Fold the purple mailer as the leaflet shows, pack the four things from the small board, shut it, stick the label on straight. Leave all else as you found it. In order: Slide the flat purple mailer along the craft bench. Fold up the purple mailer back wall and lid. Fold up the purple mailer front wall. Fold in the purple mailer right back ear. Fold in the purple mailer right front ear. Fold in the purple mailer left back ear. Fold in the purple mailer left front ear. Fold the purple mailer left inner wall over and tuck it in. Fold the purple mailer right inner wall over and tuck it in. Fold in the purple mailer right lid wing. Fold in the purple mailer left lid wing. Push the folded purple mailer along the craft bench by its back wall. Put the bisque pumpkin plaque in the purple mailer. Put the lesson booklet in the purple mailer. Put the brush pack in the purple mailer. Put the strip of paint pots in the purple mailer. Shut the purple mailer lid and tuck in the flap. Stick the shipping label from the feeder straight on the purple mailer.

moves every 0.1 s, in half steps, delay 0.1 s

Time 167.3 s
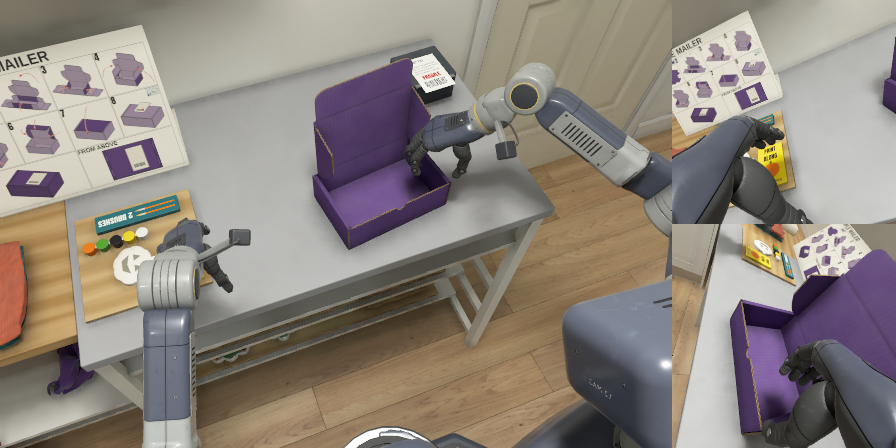C556 R543697415498600501401498516058t515510624i521583625m504583625r488584622l473586609e632670374 L444695367519596520547509412096t515512623i521396625m504394625r487393621l472395602e442685263

R582498538501504509500e541518477 L451508483490468505500
R583494541503506510500e538512478 L453508484490468505500
R582492532503506510500e537510478 L455508484490468505500
R581480512503506510500e542506474 L453508484490466505500
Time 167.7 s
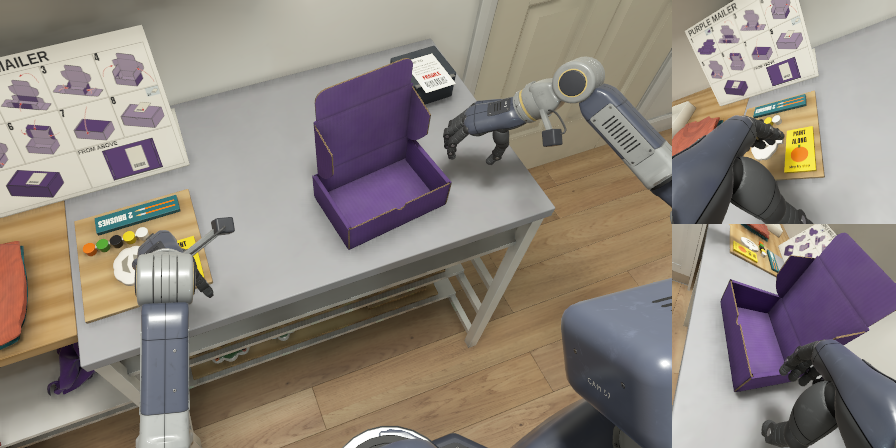C556 R563696424490599503403490521058t515510624i521583625m504583625r488584622l473586609e643673369 L431698363511598515570504428096t515512623i521396625m504394625r487393621l472395602e441682263

R577466489503504510500e547508467 L453508484490466505500
R565454465503504510500e549508463 L451508483490468505500
R553448448501506509500 L451508483490468505500
R545446440501506509500 L450510485488466504500
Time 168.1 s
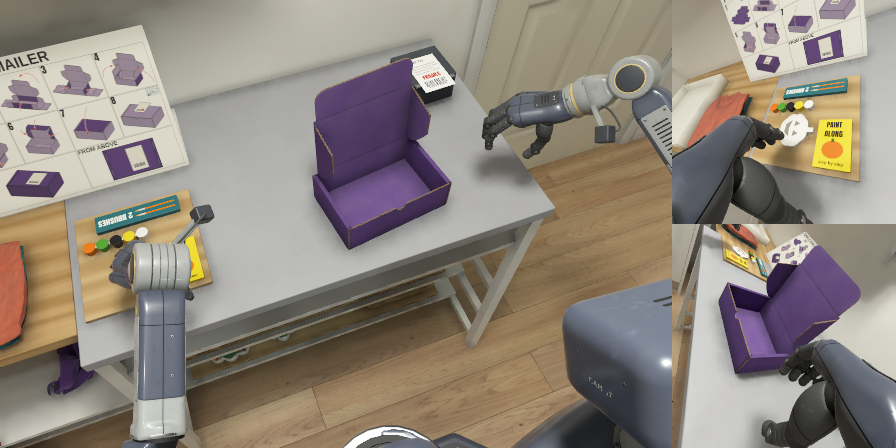C556 R577690422484599505404483523058t515510624i521583625m504583625r488584622l473586609e654676361 L421700360505599510584501445096t515512623i521396625m504394625r487393621l472395602e440679266

R543446439501504509500 L452508486490466505500
R543446439501504509500e539500460 L452508486490468505500
R541450443502504507500e533496464 L455508484490470503500
R525468465500502504500e519498478 L472504489493482502500
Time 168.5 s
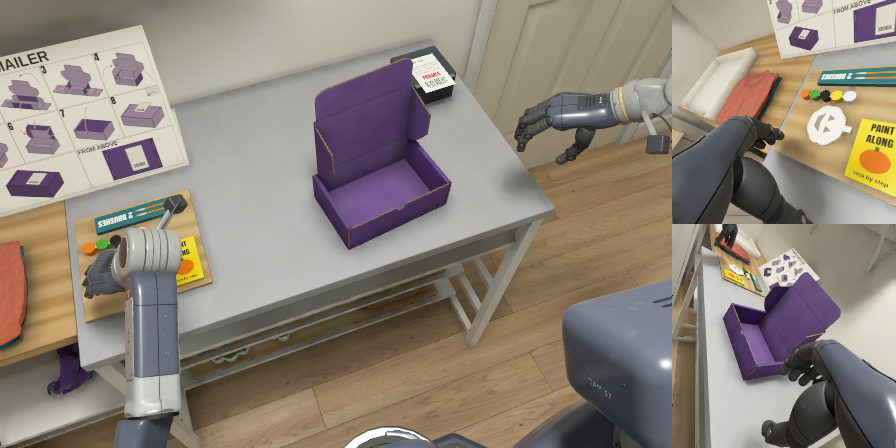C556 R586678409477597507407476527058t515510624i521583625m504583625r488584622l473586609e663677351 L410702356501600503595500468096t515512623i521396625m504394625r487393621l472395602e439676271

R508490486 L491500496497494501500
hold
L503500499
hold
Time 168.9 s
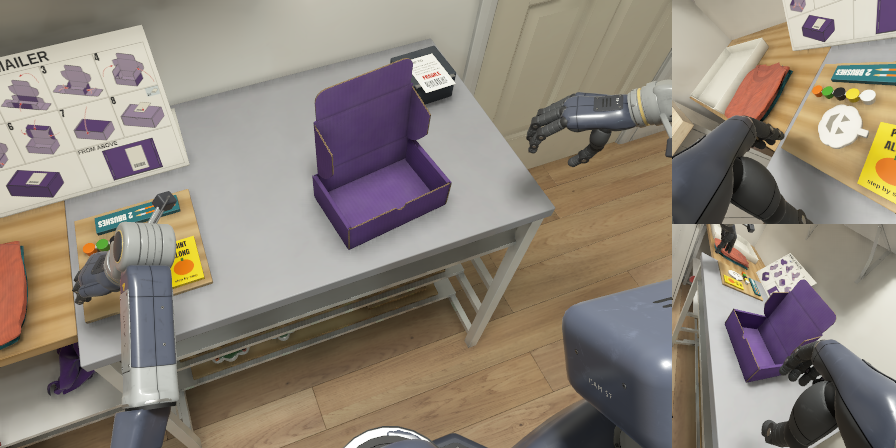C556 R589674405475597508408474528058t515510624i521583625m504583625r488584622l473586609e666677348 L406703355501600500597499476096t515512623i521396625m504394625r487393621l472395602e438674273

hold
hold
R499498497 L499500497
hold
hold
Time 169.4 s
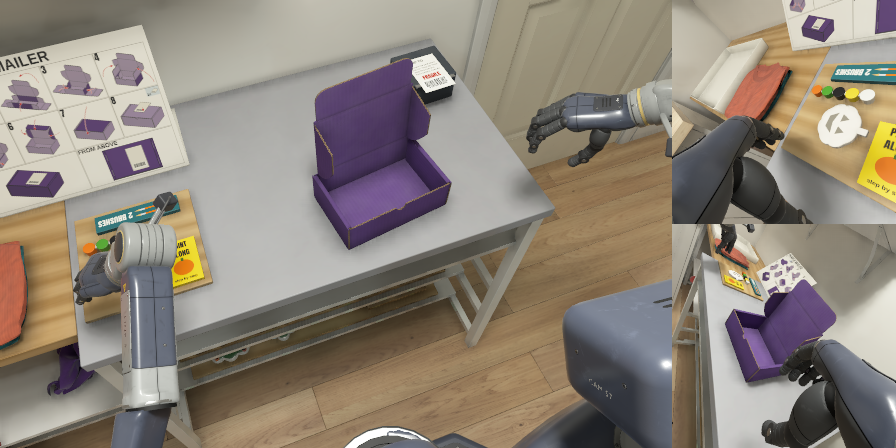C556 R589674405475597507407474528058t515510624i521583625m504583625r488584622l473586609e666677348 L406703355500600500597500476096t515512623i521396625m504394625r487393621l472395602e438674273

hold
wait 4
B506500500
B518500500
B531501501
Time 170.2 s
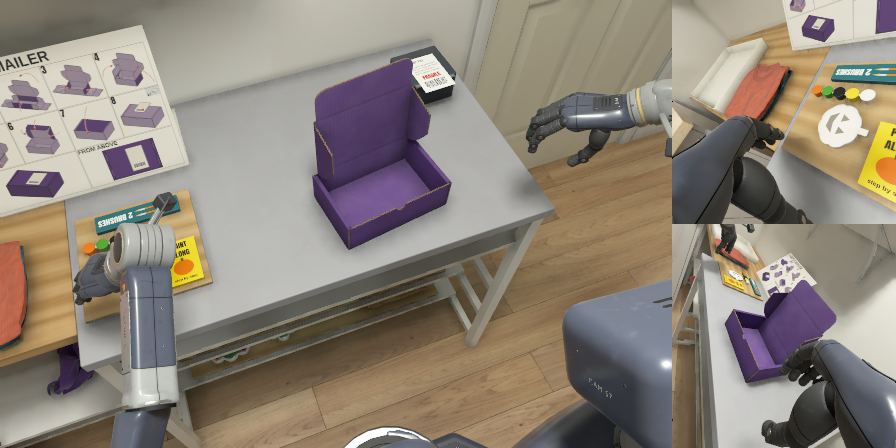C556 R589674405475597508407474528058t515510624i521583625m504583625r488584622l473586609e665677349 L406703355500600500597500476096t515512623i521396625m504394625r487393621l472395602e438674273

B541501501
R497504507 L498504506 B546501501
B543501500
B535501500
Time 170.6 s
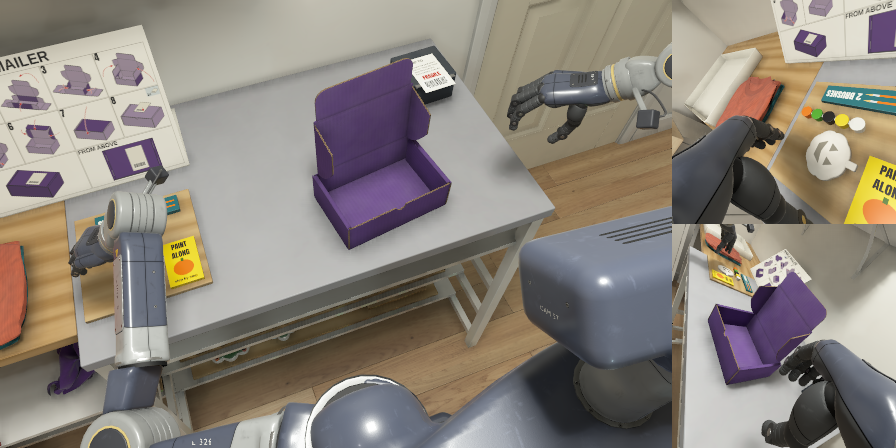C556 R582674421475597507407474528058t515510624i521583625m504583625r488584622l473586609e659677365 L400703371501600500597499476096t515512623i521396625m504394625r487393621l472395602e432674289

B522500500
hold
hold
hold
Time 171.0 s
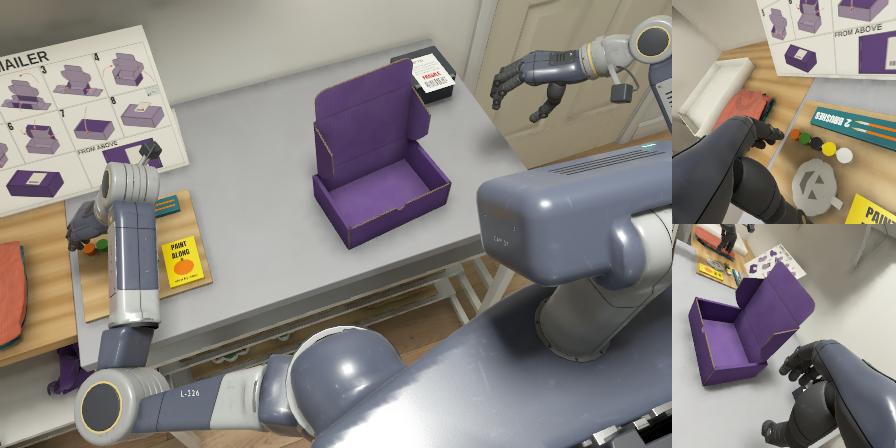C556 R578675432475597507407474527058t515510624i521583625m504583625r488584622l473586609e656677374 L396703381501600500597499476096t515512623i521396625m504394625r487393621l472395602e428674298

hold
hold
hold
hold
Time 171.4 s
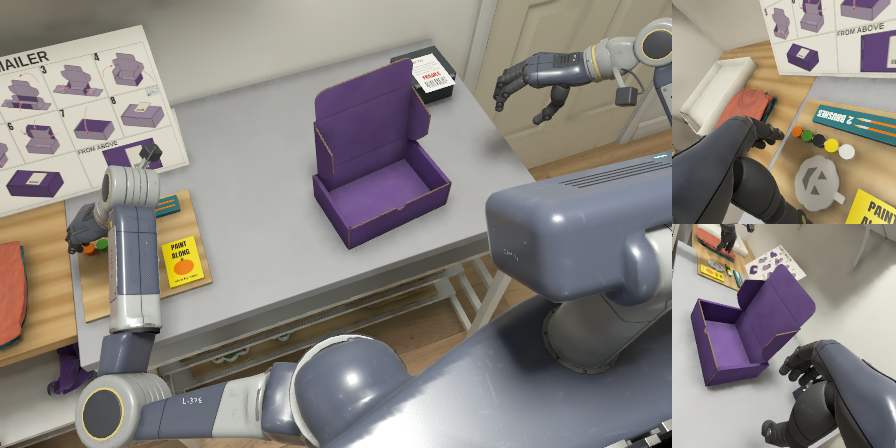C556 R579674430475597507407474528058t515510624i521583625m504583625r488584622l473586609e656677374 L396703380500600500597500476096t515512623i521396625m504394625r487393621l472395602e429674298

hold
hold
hold
hold
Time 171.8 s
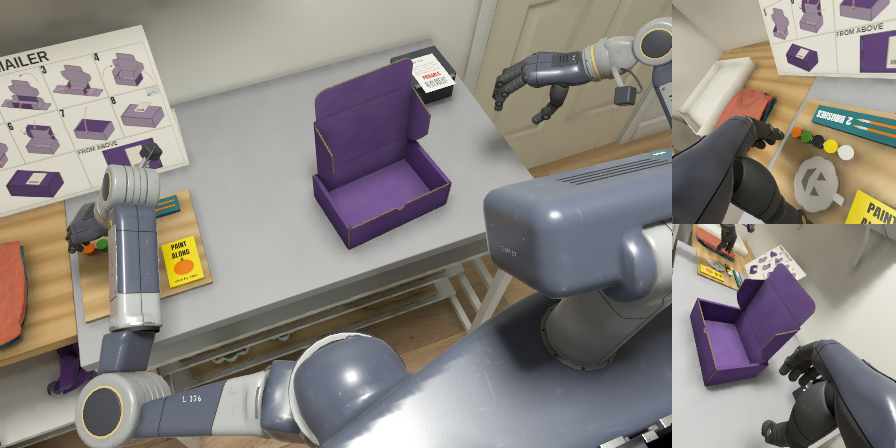C556 R579674430475597507407474527058t515510624i521583625m504583625r488584622l473586609e656677374 L396703380500600500597500476096t515512623i521396625m504394625r487393621l472395602e429674298

hold
hold
hold
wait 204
L503526499t500495502i500503501m500505500r500506500l500504502
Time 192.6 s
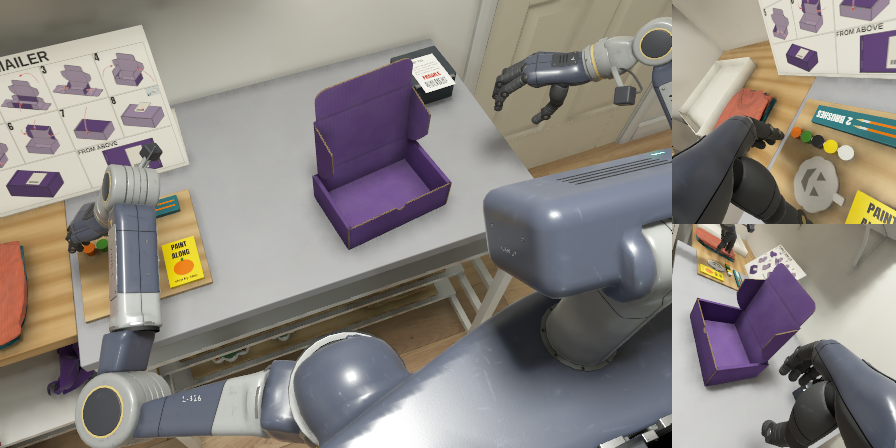C556 R579674431475597507407474528058t515510624i521583625m504583625r488584622l473586609e656677374 L396703380500600500597500476096t515512623i521396625m504394625r487393621l472395602e429674298

L504552500
L504562501i500503500m500505500
L502562501t500494501i500501500m500499500
L501558498t500499500i500499499m500501500l500498499e509524493
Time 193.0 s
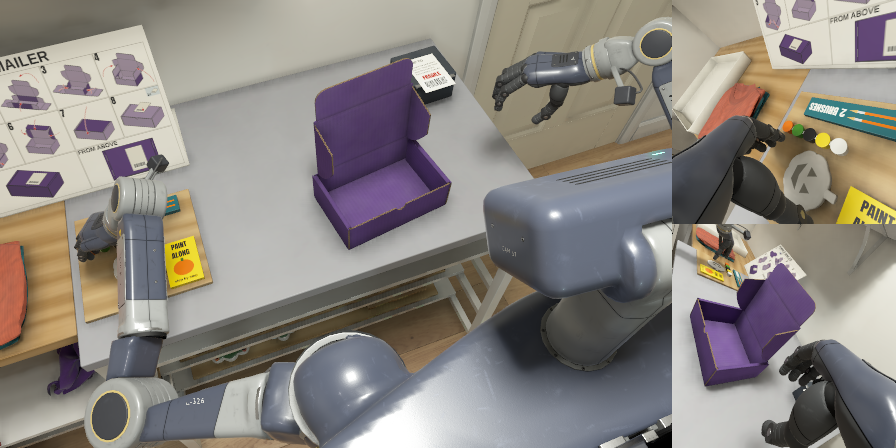C556 R579674431475597507407474527058t515510624i521583625m504583625r488584622l473586609e656677374 L397712380501600500597499476093t515507624i521400626m504399625r487398622l472399604e430680297

L501550496t500496501i500497499m500502500l500500501e507518492
L501530498t500489502i499500500m500505500
Lt500499500i500494498m501500500
Lt500496500i500497499m500501500
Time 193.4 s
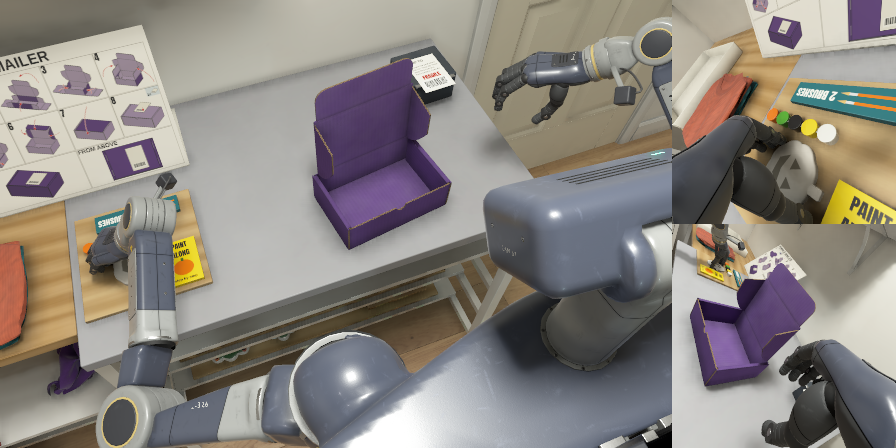C556 R579674430475597507407474527058t515510624i521583625m504583625r488584622l473586609e656677374 L397723380500600500597500476084t515502626i521404627m504401625r487399621l472399604e432684296

L503502499500500500500t500509498i501496498m500499500
Lt500509498i501497498m500499500
L501500498t500502499i501495498m500504501r500504500l500504502
L501500498i500497498m500505500r500505500l500505502
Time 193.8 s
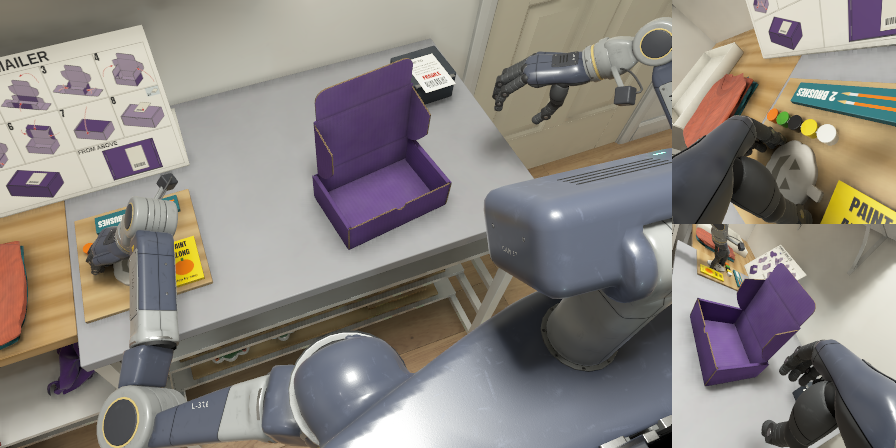C556 R579674430475597507407474527058t515510624i521583625m504583625r488584622l473586609e655677374 L397723380500600500597500477088t515505625i521404627m504400625r487399621l473401605e432684296

Lt500495500m500505500r500505500
Lt500495500m500505500r500505500l500503501
Lt500495500m500506500r500505500l500506502
Lt500495500r500505500l500510502
Lt500495500i500492498m500505500r500505500
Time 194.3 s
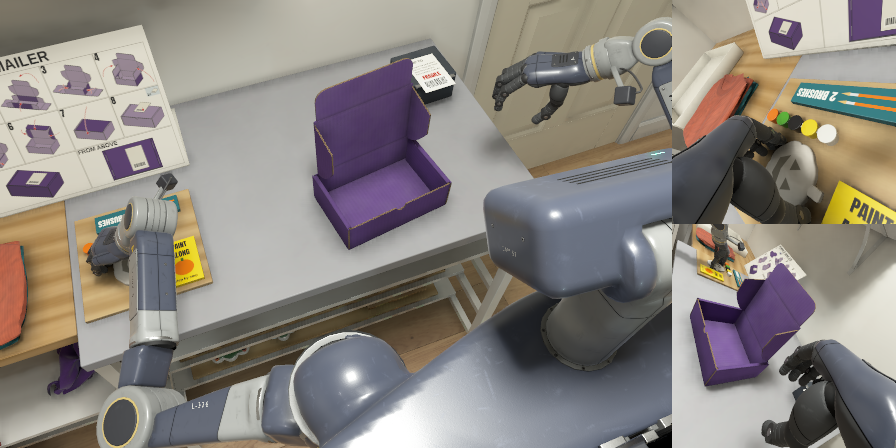C556 R579674431475597507407474528058t515510624i521583625m504583625r488584622l473586609e656677374 L397723380500600500597500476080t515499624i521404627m504404625r487407621l473408608e432684296

Lt500496500m500505500r500505500l500505500
Lt500495500m500505500r500505500l500504500
Lm500505500r500505500l500504500
Lt500498500i500501500m500501500r500494500l499492499
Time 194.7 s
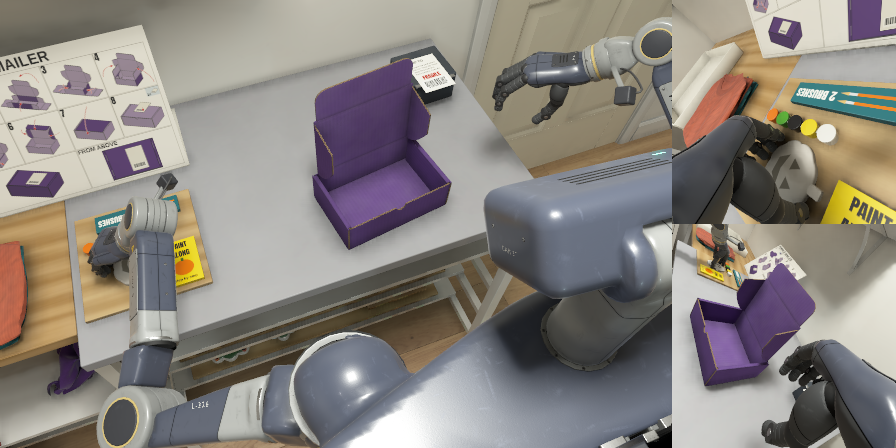C556 R579674431475597507407474527058t515510624i521583625m504583625r488584622l473586609e656677374 L397723380500600500597500476078t515496624i521397625m504408625r487413621l473418609e432684296

Lt500493500i500503501m500503500r500493500l499487498
Lt500488500i500505501m500504500
Lt500487500i500503501
Lt500487500i500504501m500507500r500501500l501500500
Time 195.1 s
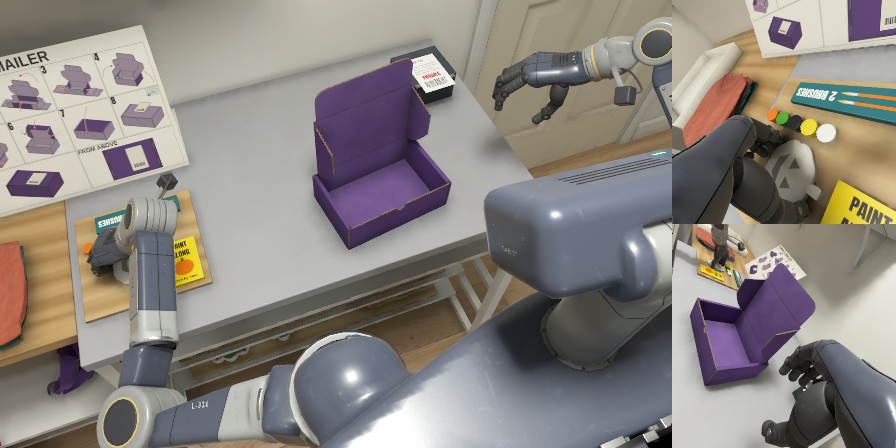C556 R579674431475597507407474527058t515510624i521583625m504583625r488584622l473586609e656677374 L397723380500600500597500476075t515494624i521401626m504407625r487408621l472407608e432684296

L499492497l500501501
L498478499i500503501m501509500
L503442499
L511412498502502501500e484460507
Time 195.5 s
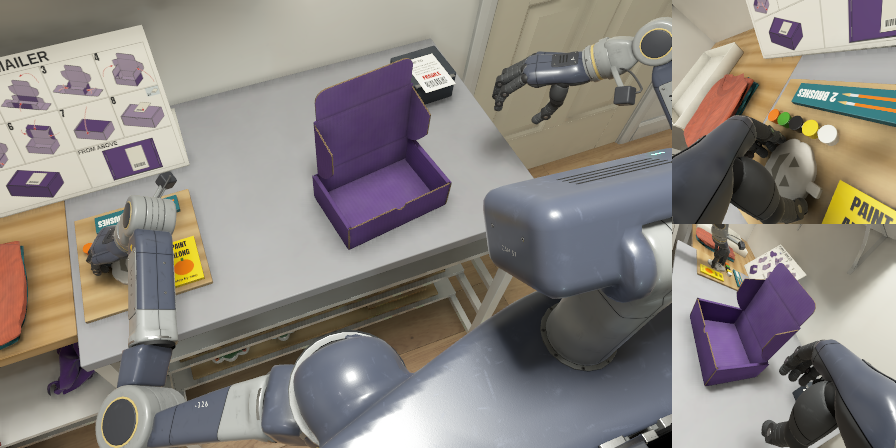C556 R579674431475597507407474528058t515510624i521583625m504583625r488584622l473586609e656677374 L397721380500600500597500476072t515491625i521403627m504406625r487409621l472407608e432683296

L541418499500514500500
L572442498499528502500
L591466499500536500500
L600482498500538500500e502506484
